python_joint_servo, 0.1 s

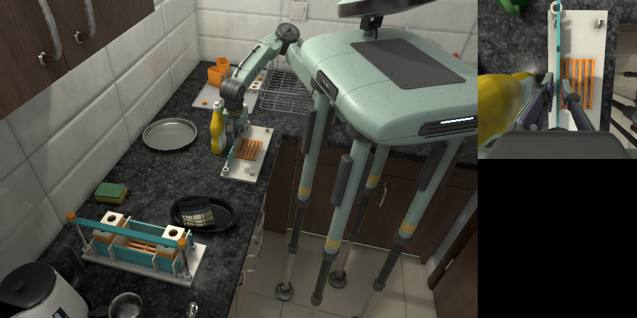R joints -13 115 -87 126 107 -95 166, 362 338 84, 27 -14 -95, -47 -88 0, 14. Torso joints 613. Base. Camera -719 579 907, 74 -17 -65, -22 -98 0
arm.servo_j([-0.233, 2.000, -1.527, 2.200, 1.873, -1.658, 2.895])
arm.gripper.move(0.014)
torso.move(0.613)
base.move(0.000, 0.000, 0.000)

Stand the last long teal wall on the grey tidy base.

arm.servo_j([-0.214, 2.025, -1.466, 2.179, 1.923, -1.695, 2.869])
